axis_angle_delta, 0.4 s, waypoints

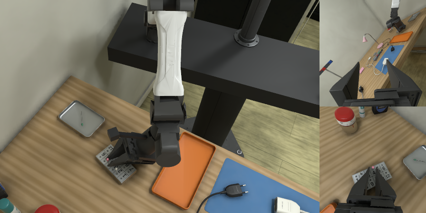R 526 -279 840, 35 -53 -77, -83 -55 -1, 17. L 287 332 1020, 77 -64 -9, -55 -57 -62, 75. Camera 842 -110 1624, -55 -10 -83, -28 96 7

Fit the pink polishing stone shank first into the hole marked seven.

right position: 0.0 0.0 0.0; rotation: 0.31 -0.93 -0.21 0.1; gripper: 0.2
left position: 0.0 0.0 0.0
